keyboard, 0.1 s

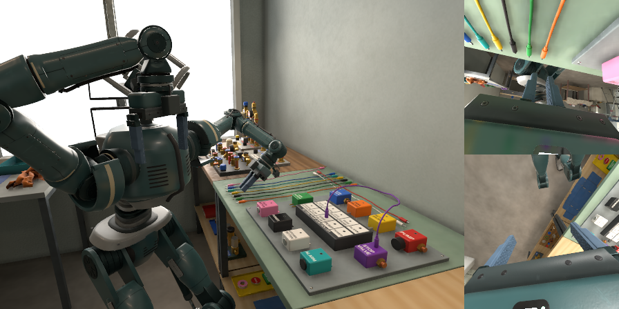R -149 152 592, 0 100 0, 55 0 83, 110. L 32 449 1103, -69 70 -20, 27 -1 -96, 19. Base. Camera 519, -1 27 96, 100 3 0

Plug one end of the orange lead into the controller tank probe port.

L> f11 w2 l1
